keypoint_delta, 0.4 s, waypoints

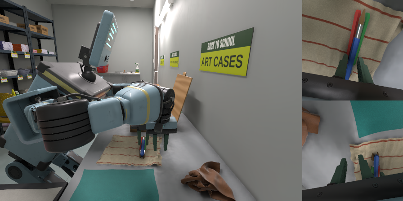R 41 321 556, 1 99 11, -100 2 -7, 29. L -30 360 663, 0 100 -3, 100 0 0, 24. Base. Camera 398, 0 23 97, 100 -2 0

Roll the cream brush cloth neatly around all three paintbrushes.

R500500500500500500500500500 L510480515505500500495500500 B500500500
